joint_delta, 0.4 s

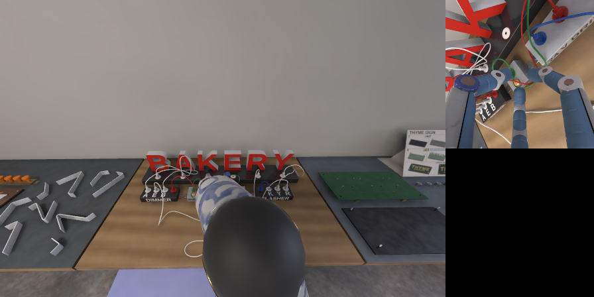R joints -90 18 -63 130 161 -2 45, 505 206 157, 67 10 -73, -73 -9 -68, 25, tips 0 -20 147, 18 10 147, -18 10 147. Torso joints 522. Base. Camera 29 148 716, 82 -2 -58, -2 -100 0

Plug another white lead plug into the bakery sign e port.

R406679478349550201861501t500499500i500500500 B500500500
